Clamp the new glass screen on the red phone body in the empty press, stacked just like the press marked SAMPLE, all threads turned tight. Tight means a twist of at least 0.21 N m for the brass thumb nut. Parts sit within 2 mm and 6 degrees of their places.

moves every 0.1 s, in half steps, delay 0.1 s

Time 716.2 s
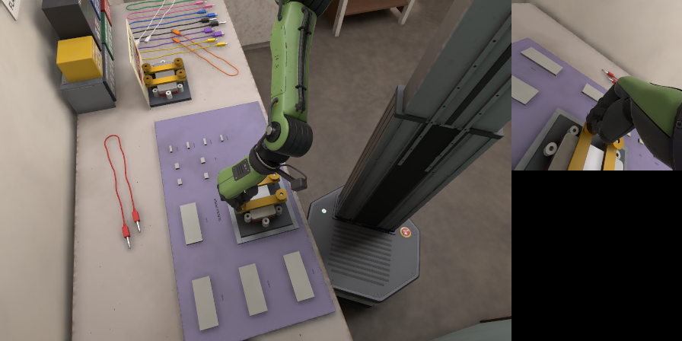C560 R494661322501600499403501476000t515547618i526551626m504546624r490541560e525583396

Rt495473503i500520501m500525504r500499505
Rt496476501i500520500m500526503r500499505
Rt500486501i500515498m501522502
Rt501495501i499506498m502515500
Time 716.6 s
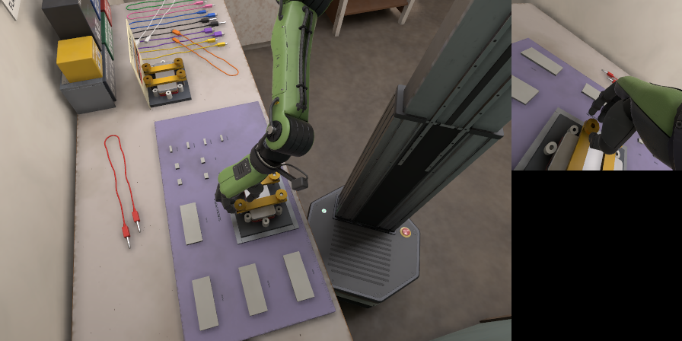C560 R494661322501600499403501476033t510521620i526570627m504569627r490540566e525583397

Rt502500502m501502499
Rt502501502m501497500
Rt502502501m500496500
Rt502501501i499500500
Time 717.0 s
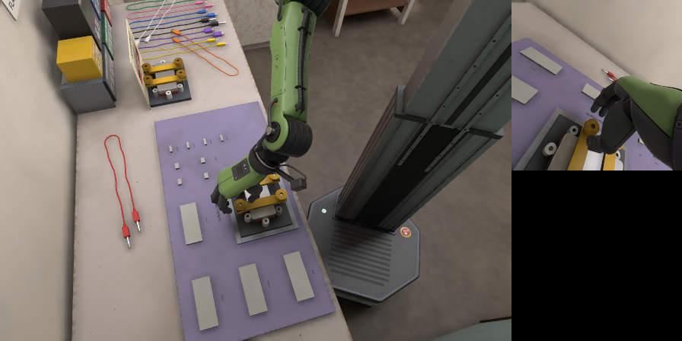C560 R494662322501600499403501476040t512519623i525573626m506575627r490540566e525583396

Rm500499499
Rt501501501
hold
Ri500499500
Rt501501501m501499500
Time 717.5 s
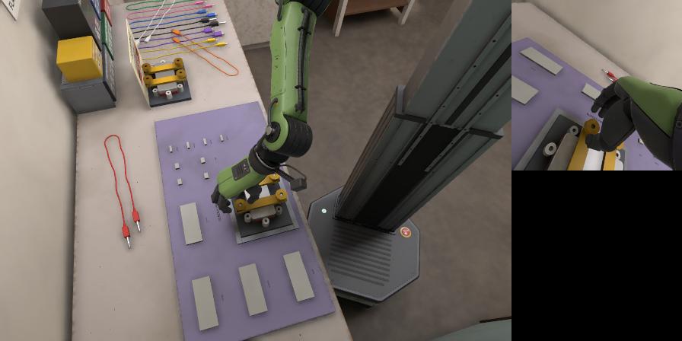C560 R493662322501600499403501476038t514520624i524573626m506573626r490540566e525583396

hold
hold
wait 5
R506512505503496498500
R510520510505488497500
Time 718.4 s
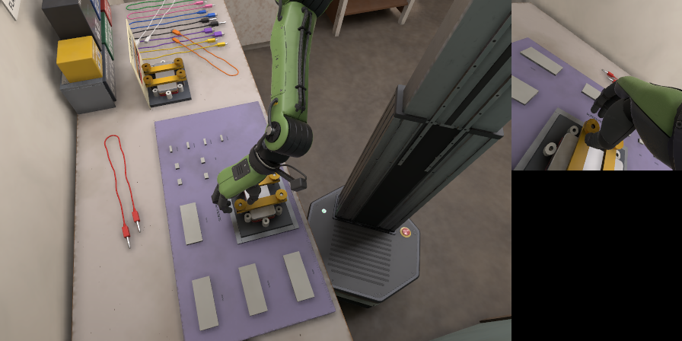C560 R494662322501600499403501476036t515521625i524572626m507572626r490540566e525583396

R508516509
R503506505
R500508500
R500514500
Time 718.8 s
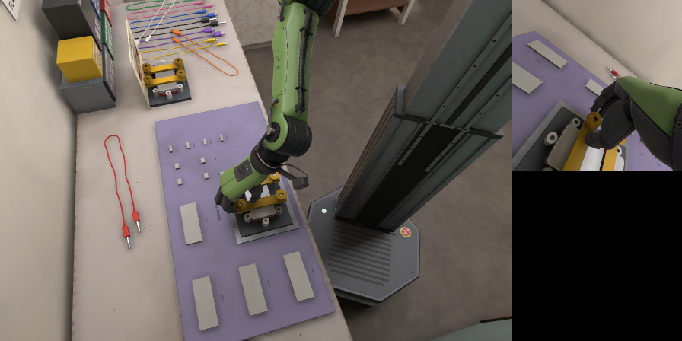C560 R495665324503600501404503471036t515521625i524572626m507572626r490540566e527584397

R500516500502500499500
R498520501502500499500
R491520501t503496501
Rt505493502
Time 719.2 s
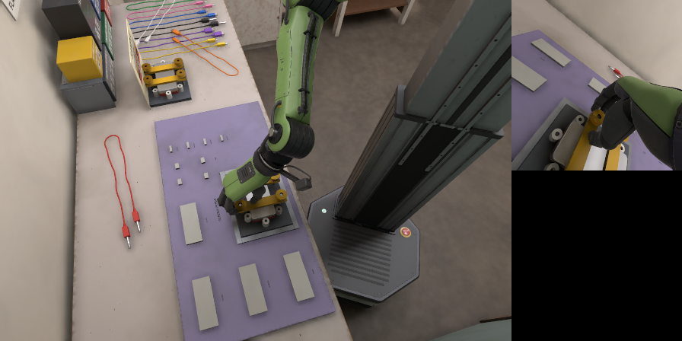C560 R497666323503600501405504470033t511527622i524575626m506575626r490540566e528585397

R482518502t506491503m500496499
Rt507490503i499495499m500495498
Rt505496502r500500499
Rt504503501i499492499m500492498r500500497
Rt505511499i499488498m500488497
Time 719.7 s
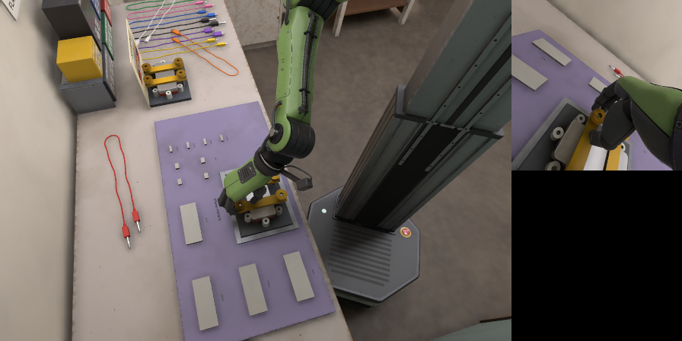C560 R497666323504600502405504470033t511528622i524576626m506577626r490540566e529586397

Rt506520495i499483496m500483495r500500497
Rt506522494i499482496r500500497
Rt506520495i499483497r500500497
Rt504508498i499486497m499487496r500500497
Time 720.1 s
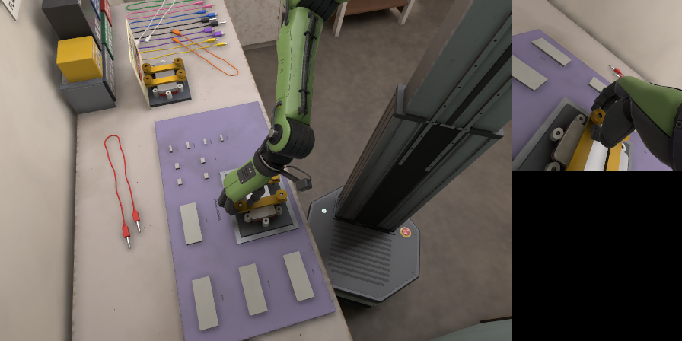C560 R496666323504600501405504470019t513539619i524573625m507573625r490540562e529586397

Rt503501501i499492499m499493498r500500497
Rt502497502i499495499m500496499
Rt502492503i499498500m500498500r500501497
R489506502t502490504i499499500m500499500
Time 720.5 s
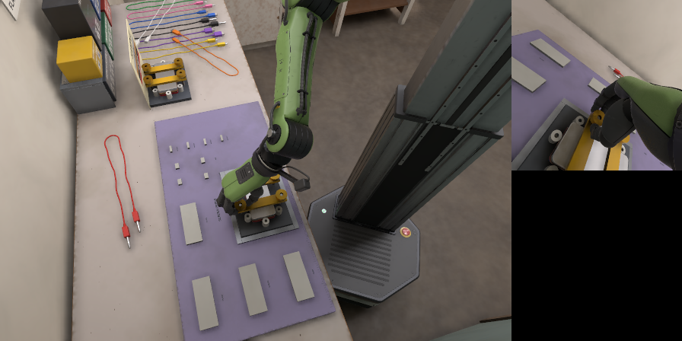C560 R496666323503600501405503470020t514537620i524571625m506572625r490540558e528586397

R491496501501500502500t501489504r500502500
R490488500i500500501m500501500r500501502
R493482497499500503500t500491503m500500501r500500503
R496476498498498504500t500494501i501501500m500501500r500498508
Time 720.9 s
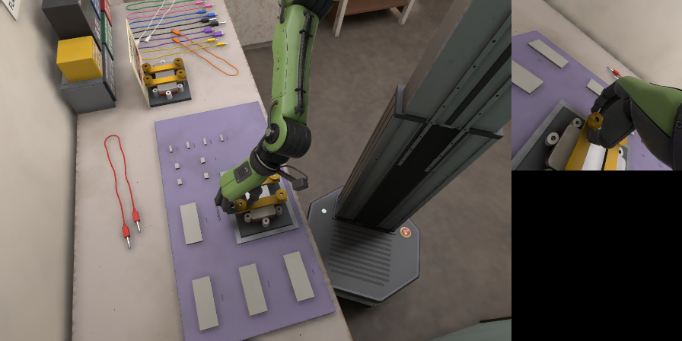C560 R495665323503600501405503470030t515527624i523571625m506572625r490542558e527584397

R499478498i500501500
R500488500m500501500
Rt500499500
hold
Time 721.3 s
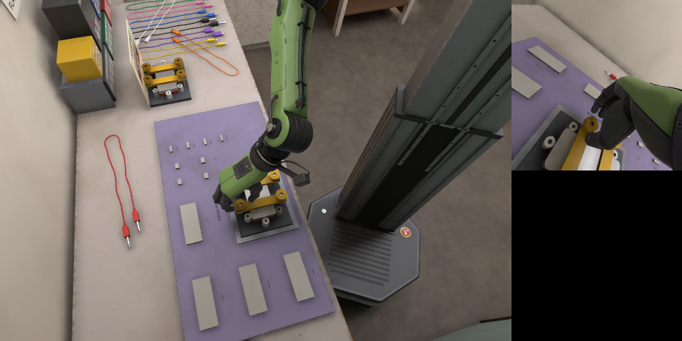C560 R494661323501600501405501469035t515522624i524572626m506572625r490540565e524581398

hold
R500498500
hold
R500498500
R500502500
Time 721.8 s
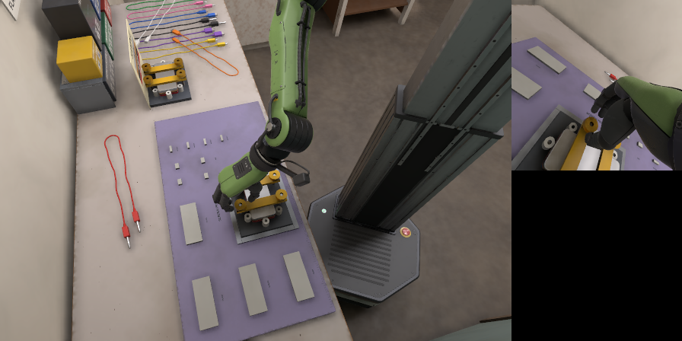C560 R494661323501600500405501469036t515522624i523573626m506573625r490540566e524581398

R500508500
R502516499
R502518499501500497500
R500516500
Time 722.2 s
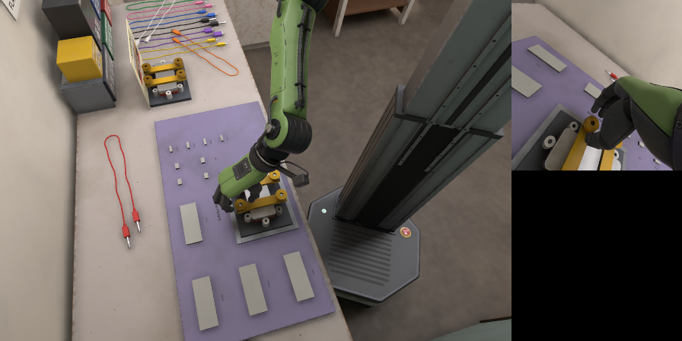C560 R494663323502600501405502469036t515522624i523573626m506573625r490540566e525582397

R500510500
hold
hold
hold
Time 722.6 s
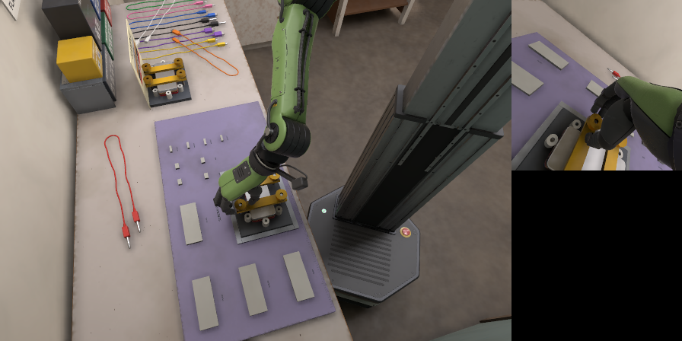C560 R494665323502600501405503469036t515522624i523573626m506573625r490540566e527584397

Rt500504500i500495500m500496500
Rt500505500i500494500m500495500
Ri500494500m500495500
Rt500504500i500494500m500495500
Rt500504500i500494500m500495500
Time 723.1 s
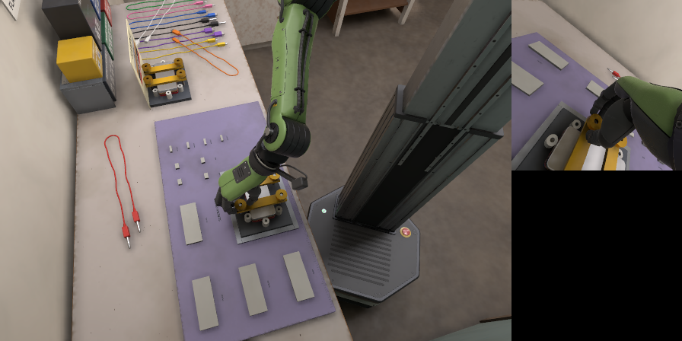C560 R494665323502600501405503469026t515526624i524567626m506568625r490540566e526584397

Rt500504500i500499500m500495500
R500500500t501500500i500497499m500499500
Rt502516495i499490497m500493497r500500499
Rt503531488i497482494m499486493r500500497
Rt503531488m499486493
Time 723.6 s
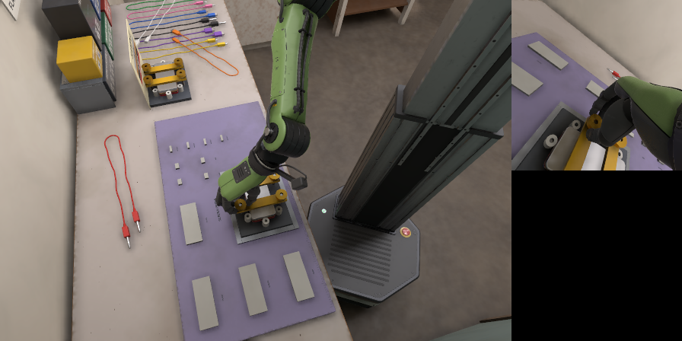C560 R494665323502600501405502469020t515529624i524564626m506564625r490540565e526584397

Rt504530488i497482494m499486494r500500497
Rr500500497
hold
Rr500500497
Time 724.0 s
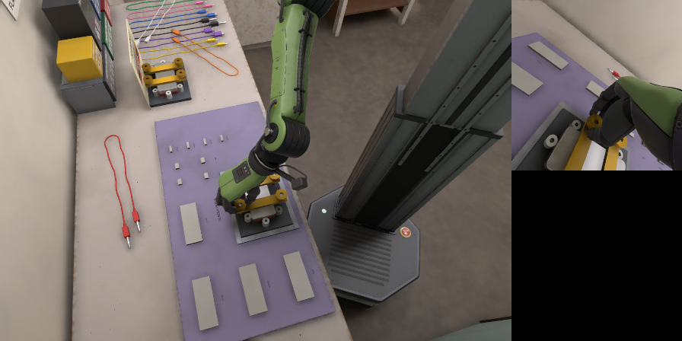C560 R494665323502600501405502469018t514530624i524564626m505563625r490540561e526584397

hold
R500500500500504500500r500501497
R500498500501530497500
R500498500501560497500
R499500498501578497500t507534485i497481493m500485493r500501499
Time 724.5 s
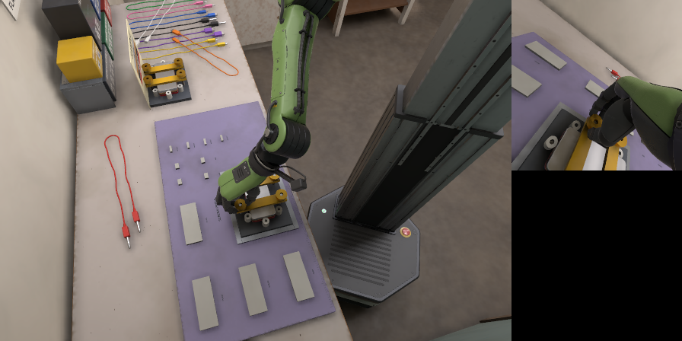C560 R494665323503600500403503477018t513530624i524563626m506563625r490541557e527585396

R499500498502580499500t511538482i497480492m500482492
R500500500503580501500t515542478i496480491m499479489r500501499
R499500503503574501500i496482492r500501499
R501500504503548501500m497477488
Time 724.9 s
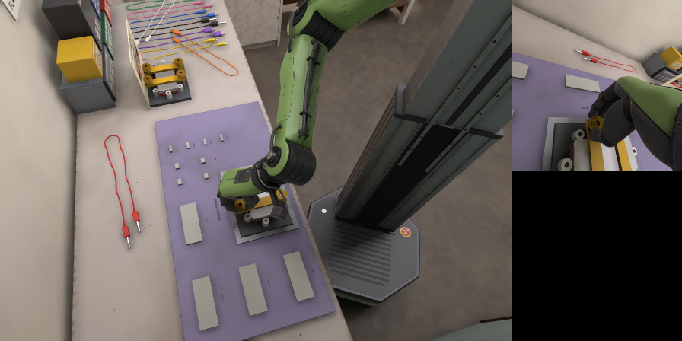C560 R494665322504600499405504531016t508531623i525558625m508565625r490542556e532596385

R502500503503520501500t515541478
hold
hold
R501500502t514541478m495477489
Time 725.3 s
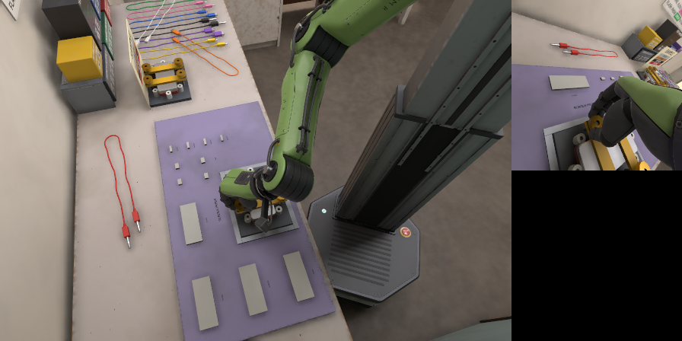C560 R494665322503600499414503551016t511531624i525559625m510565625r490543556e534599379

Rt509529488i497488495m496484493
Rt501507498i499497499m500496499
Rt498499500i500501500m505502500
Rt498498500i500502500m503502500
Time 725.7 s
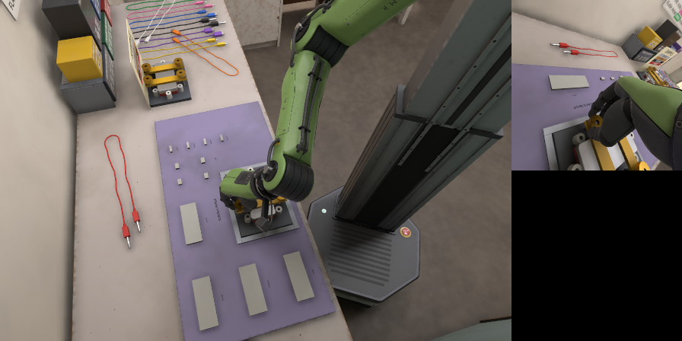C560 R494665322503600499414503551017t513530624i525560625m506565625r490543556e534599379

Rt499497500i500503500m502503500
Rt500495500i500506500m502505500r500500501
Rt501491500i500511500m500508500r500499505
Rt502494500i499508500m498504500
